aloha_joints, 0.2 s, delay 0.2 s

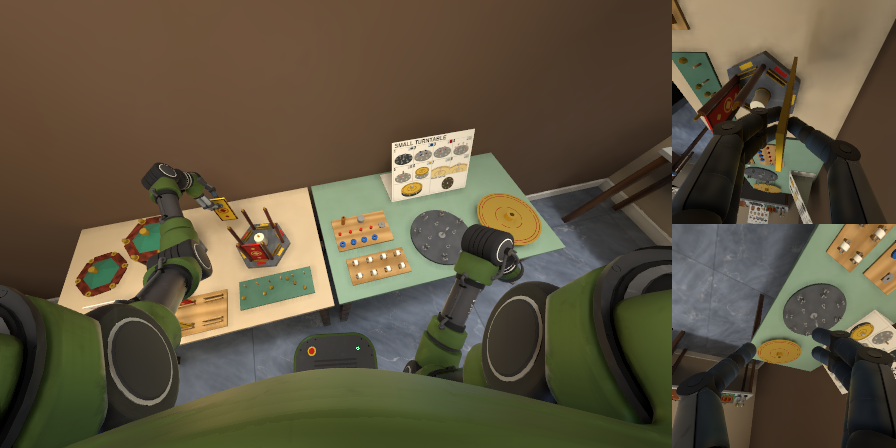R joints 28 -15 139 -47 -106 -85, 315 -452 1160, 30 -30 -91, 70 71 0, 61, tips 0 -40 145, 12 38 147, -12 38 147. L joints 28 37 54 30 -66 157, 662 438 1044, -7 -33 -94, 99 7 -10, 1, tips 0 11 145, 12 -8 146, -12 -8 147. Torso joints 834. Base. Head -3 60. Camera 100 -2 1823, 50 -3 -87, -5 -100 0
[0.495, 0.640, 0.940, 0.525, -1.147, 2.737, 0.01, 0.000, 0.011, 0.145, 0.012, -0.008, 0.146, -0.012, -0.008, 0.147, 0.493, -0.269, 2.426, -0.827, -1.848, -1.491, 0.48, 0.000, -0.040, 0.145, 0.012, 0.038, 0.147, -0.012, 0.038, 0.147, 0.834, 0.000, 0.000, 0.000, -0.054, 1.049]

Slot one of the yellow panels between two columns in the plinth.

[0.330, 0.713, 0.721, 0.518, -0.958, 2.793, 0.00, 0.000, 0.001, 0.140, 0.012, 0.000, 0.143, -0.012, 0.001, 0.143, 0.495, -0.270, 2.428, -0.826, -1.847, -1.492, 0.49, 0.000, -0.040, 0.145, 0.012, 0.039, 0.147, -0.012, 0.039, 0.147, 0.834, 0.000, 0.000, 0.000, -0.054, 1.049]
